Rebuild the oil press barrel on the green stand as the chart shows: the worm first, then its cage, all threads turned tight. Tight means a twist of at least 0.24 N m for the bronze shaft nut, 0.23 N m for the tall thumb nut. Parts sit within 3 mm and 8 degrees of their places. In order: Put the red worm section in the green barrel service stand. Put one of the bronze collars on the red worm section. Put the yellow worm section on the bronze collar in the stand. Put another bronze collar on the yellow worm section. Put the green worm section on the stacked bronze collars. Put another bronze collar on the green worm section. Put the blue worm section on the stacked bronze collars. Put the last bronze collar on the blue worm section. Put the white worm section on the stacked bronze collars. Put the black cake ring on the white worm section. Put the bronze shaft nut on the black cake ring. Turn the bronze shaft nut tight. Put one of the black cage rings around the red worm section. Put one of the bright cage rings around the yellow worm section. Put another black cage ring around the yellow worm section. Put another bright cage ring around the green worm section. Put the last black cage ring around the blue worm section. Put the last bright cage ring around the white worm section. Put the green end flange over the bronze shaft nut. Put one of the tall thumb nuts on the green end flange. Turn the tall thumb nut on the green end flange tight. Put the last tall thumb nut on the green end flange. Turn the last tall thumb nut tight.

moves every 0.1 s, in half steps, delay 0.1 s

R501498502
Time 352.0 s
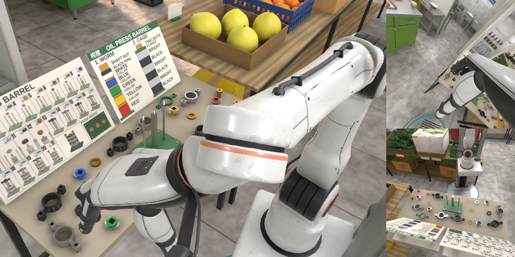C542 R480626321500600501409500542136t521485675i530648677m506649678r482650673l460647646e582582386

Ri499500500m500498500
Ri497500500m500473498r500485502l500497502
Ri494500500m501437479r501441491l502469509
Ri493500499m502424446r502417458l509424494
Rm503448440r503433425l510416454
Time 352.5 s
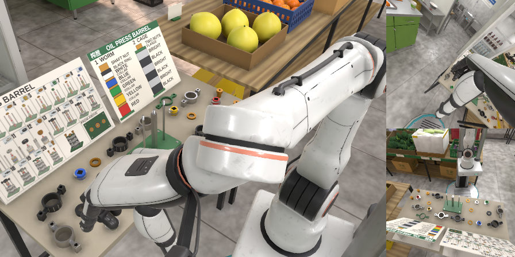C542 R480626320500600501409500542108t521484675i524647677m507581652r483585658l464605654e582582386

Rm502480460r502472437l506449436
Rr501496469l501488453
Rm500499492r501500493l500502480
Rm500500493r500500497l501500495
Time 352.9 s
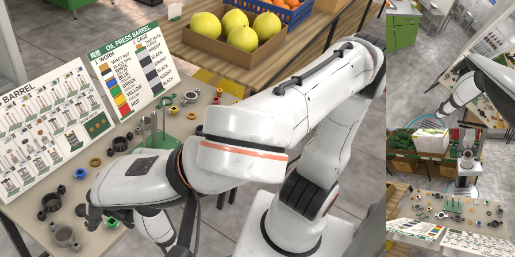C542 R480626320500600501409500542097t521484675i522643678m509562610r486557596l469555588e582582386

Rr500500498l501500497 B500496500
Rl501501498 B501487500
B501474500
B502461500
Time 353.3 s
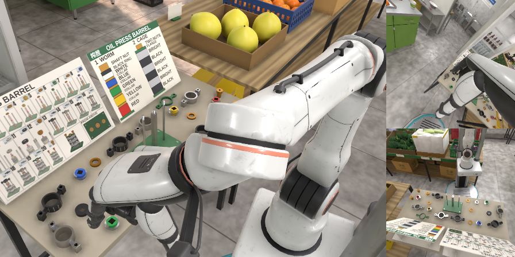C542 R482626325500600501409500542097t521484675i522643678m509562605r486557594l470555585e584582391

R503498507 B502450500
B502442500
B502438499
B503437499
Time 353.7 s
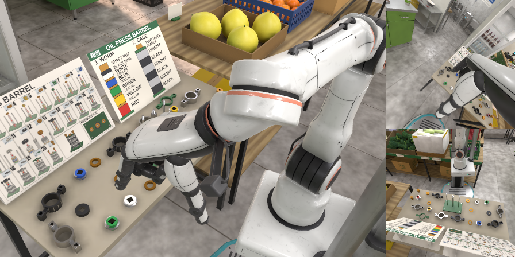C542 R492626348500600501409500542097t521484675i522643678m509562605r486557594l470555585e593582413

B503439500
B502443500
B502451500
B502461500
